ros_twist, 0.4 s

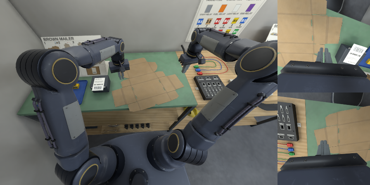R 480 -380 174, 0 1 -100, -9 100 1, 0. L 514 27 147, 0 0 -100, -12 99 0, 5. Base. Head -9 56. Camera 43 -13 652, 55 -9 -83, -16 -99 0

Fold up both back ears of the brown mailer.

right_twist: {linear: {x: 0.193, y: 0.048, z: -0.115}, angular: {x: 0.00, y: 0.01, z: 0.11}}
right_gripper: {position: 0.000}
left_twist: {linear: {x: 0.107, y: 0.068, z: -0.177}, angular: {x: -0.02, y: -0.01, z: 0.10}}
left_gripper: {position: 0.000}
cmd_vel: {linear: {x: 0.000, y: 0.000}, angular: {z: 0.000}}
head: {pan: 0.00, tilt: 0.00}
